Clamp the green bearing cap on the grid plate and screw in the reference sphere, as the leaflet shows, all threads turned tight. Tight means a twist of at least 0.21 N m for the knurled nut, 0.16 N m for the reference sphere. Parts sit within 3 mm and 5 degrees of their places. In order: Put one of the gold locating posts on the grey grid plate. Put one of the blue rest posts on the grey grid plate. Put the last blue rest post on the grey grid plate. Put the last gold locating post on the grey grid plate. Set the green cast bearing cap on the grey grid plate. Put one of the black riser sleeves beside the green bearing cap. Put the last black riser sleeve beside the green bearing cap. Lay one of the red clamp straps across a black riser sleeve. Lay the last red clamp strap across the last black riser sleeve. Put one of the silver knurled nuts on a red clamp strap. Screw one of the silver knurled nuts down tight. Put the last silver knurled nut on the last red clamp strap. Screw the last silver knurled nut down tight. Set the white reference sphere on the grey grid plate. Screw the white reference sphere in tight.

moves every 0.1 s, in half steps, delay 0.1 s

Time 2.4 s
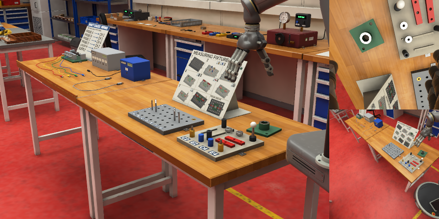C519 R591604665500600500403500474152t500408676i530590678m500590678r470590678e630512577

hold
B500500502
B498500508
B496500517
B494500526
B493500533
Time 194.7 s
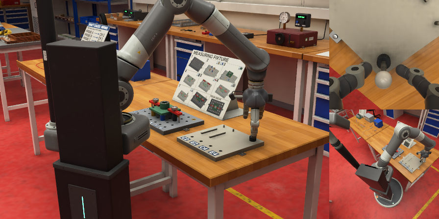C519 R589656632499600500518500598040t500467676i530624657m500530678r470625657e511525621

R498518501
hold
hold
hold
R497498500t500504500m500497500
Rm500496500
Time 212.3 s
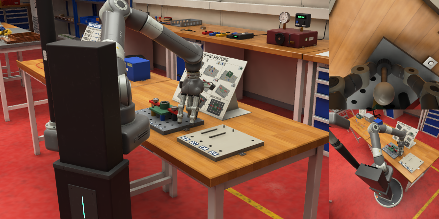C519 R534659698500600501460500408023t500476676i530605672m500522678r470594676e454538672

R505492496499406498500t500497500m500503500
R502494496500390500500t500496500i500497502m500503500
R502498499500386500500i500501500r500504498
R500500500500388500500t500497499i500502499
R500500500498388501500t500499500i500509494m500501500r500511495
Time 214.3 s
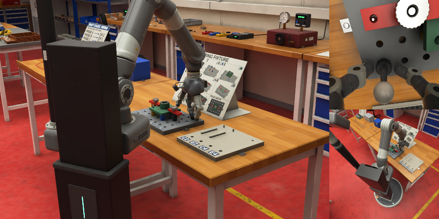C519 R535658698500600500465500594034t500470676i530624657m500528678r470624657e487521643

hold
R500500500500504500500t500505500m500496500
R500500500500510500500t500508500m500492500
R500500500500522500500t500504499i500499501m500494498r500499501
R500500500500536500500t500501500i500501500m500497500r500501500
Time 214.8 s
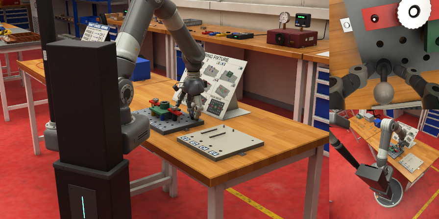C519 R535659698500600500470500595025t500474676i530625657m500523678r470624657e487522644

R500500500500566500500t500504499i500499501m500495499r500499500
R500500500500594500500t500510497i500495504m500487496r500495504
R500500500500606500500t500515495i500492507m500479492r500492506
R500500500500608500500t500515495i500492506m500479492r500493505
R500498500500608500500t500515495i500494505r500496503
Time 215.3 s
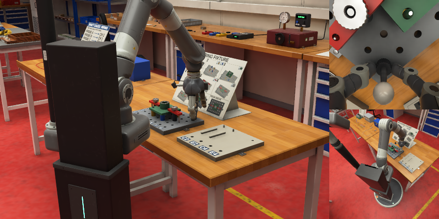C519 R535659698500600500536500593022t500475676i530617663m500521678r470616665e483522648

R500498500502608499500i500494504r500498501
R501500502502608499500i500492505r500499500
R501498502500608500500
R501498502500608500500i500493504r500503498
R503500500502608499500i500494504e462514530
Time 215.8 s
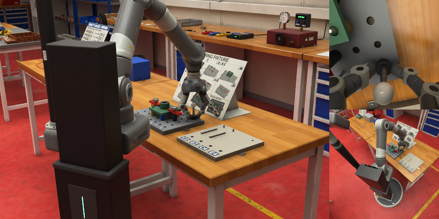C519 R535659698500600500600500504022t500475676i530606671m500520678r470603673e473525655

R503498500502608499500i500494503
R503498500500608500500
R503500500500608500500
R503498500500608500500i500497501
R503498500500608500500
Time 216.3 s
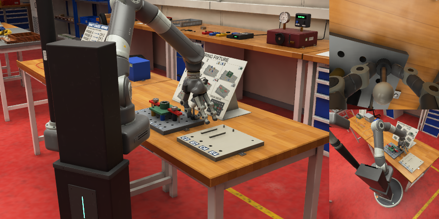C519 R534659698500600500554500416022t500475676i530599674m500521678r470605672e463530664

R504500499499608498500i500496502r500503498
R504500499499608498500
R504498499502600499500
R503498497502562499500
hold
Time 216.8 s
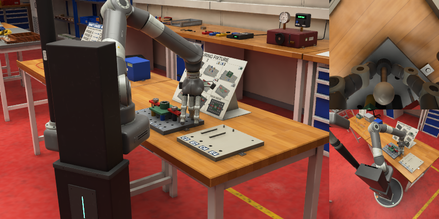C519 R534659698500600500466500406022t500476676i530595676m500521678r470605672e455537671

hold
hold
R503498497500496500500t500508497m500489496r500502499
R505498496500484500500t500501500m500499500r500501500
R505494496499446498500t500498500m500501500
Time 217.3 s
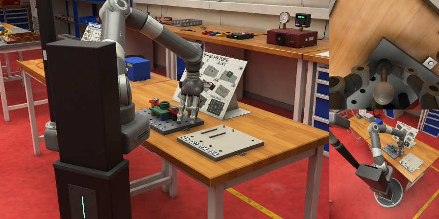C519 R534659698500600501458501409022t500476676i530595677m500521678r470605672e454538672

R505492496499406498500t500497500m500502500
R503494497500388500500t500496500m500503500
R502498499498386501500t500495500i500509496m500505500r500506496
R500500500498388501500i500517491r500512491
R500500500500388500500t500499500i500521487r500509494
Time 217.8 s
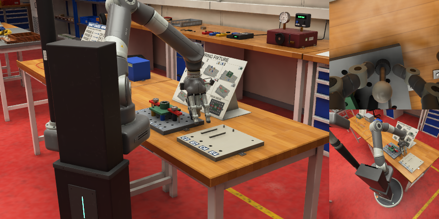C519 R535658698500600500539500408031t500471676i530597676m500525678r470606672e462530664

R500498500500388500500i500517488r500513490
R500498500500390500500
R501500502500390500500i500508493r500509492
R501500502500388500500i500506495r500505495
R500500500500388500500r500504496
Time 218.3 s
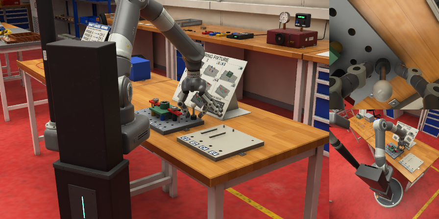C519 R535658698501600500600499502035t500470676i530621660m500528678r470621661e475524653

R498500501498390501500r500503497
R498500501498390501500r500503497e526494481
R500500500500388500500
R500498500500388500500r500503497
R500498500500388500500r500503497
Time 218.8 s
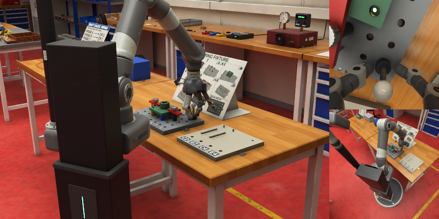C519 R535658698501600500554500584035t500470676i530625657m500528678r470618663e481522648

R500504500500388500500r500503497
R499508498500398500500
R499506498500438500500r500505496
R500502500500480500500
Rr500506495
